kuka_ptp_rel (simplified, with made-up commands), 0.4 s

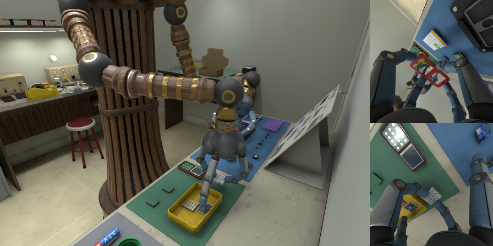R joints 6 63 -73 58 57 -89 18, 795 35 40, 1 -2 -100, 87 49 0, 27, tips 0 -23 163, 128 0 171, 0 24 163, -124 0 173. L joints 90 13 -76 113 65 -90 -63, 615 213 99, 38 -73 -57, -20 54 -82, 41, tips 0 29 178, 62 0 178, 0 -31 178, -61 0 178. Torso joints 428. Camera 1220 -337 484, -79 45 -41, 49 87 1

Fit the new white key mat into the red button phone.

R: PTP_REL {A1 0.40, A2 0.40, A3 0.04, A4 0.92, A5 0.29, A6 -0.75, A7 0.34}
R: GRIP(12.9)
R: SET_thumb({thumb_x 0.0, thumb_y -1.0, thumb_z 0.6})
R: SET_index({index_x -6.2, index_y 0.0, index_z 2.9})
R: SET_middle({middle_x 0.0, middle_y 2.0, middle_z 2.0})
R: SET_ring({ring_x 4.2, ring_y 0.0, ring_z 1.4})
L: GRIP(25.8)
L: SET_middle({middle_x 1.1, middle_y -0.2, middle_z -0.8})
